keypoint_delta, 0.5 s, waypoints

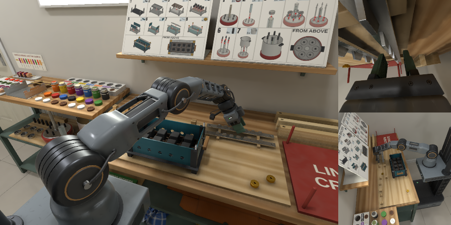R 317 511 698, 55 81 -20, 35 0 94, 40. Base. Camera 560, -1 52 85, 100 3 0

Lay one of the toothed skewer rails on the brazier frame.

R500512500510500527490500474 B500500500
